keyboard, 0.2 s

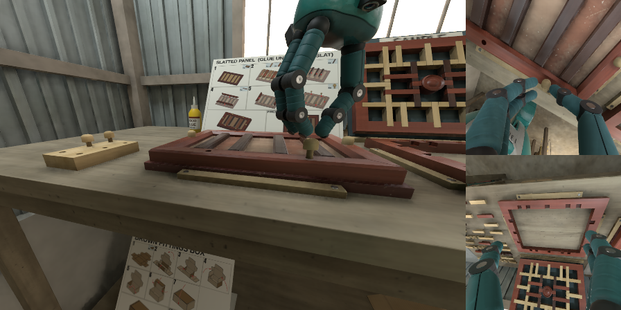R 428 -106 87, 24 94 24, -95 17 26, 126, tips 0 -75 146, 12 74 147, -12 74 147. L 97 19 193, -11 99 -3, 96 11 26, 18, tips 0 18 146, 12 -17 147, -12 -17 146. Base. Head 14 17. Camera 96, 0 30 96, 100 0 0

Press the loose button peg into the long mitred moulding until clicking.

L> a11 s4
